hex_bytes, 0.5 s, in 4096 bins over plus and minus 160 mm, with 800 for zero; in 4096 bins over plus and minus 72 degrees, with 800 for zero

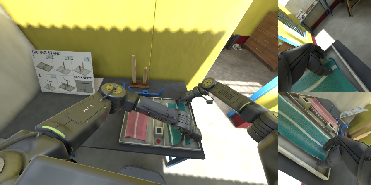R 285 583 387, 0 100 -1, -100 0 10, 44, tips 12 11 105, 17 68 105, 3 68 105, -11 66 102, -24 68 92. L 265 583 166, 0 100 0, -100 0 9, 43, tips 12 -11 104, 18 -67 105, 3 -66 105, -11 -67 103, -24 -69 92. Base. Camera 615, 0 77 64, 100 0 0

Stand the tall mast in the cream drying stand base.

8067FF59C80080080070B8008008008008008008008008008008008008008008007FD8165687FE8087E3719800800800800800800800800800800800800800800800800800800
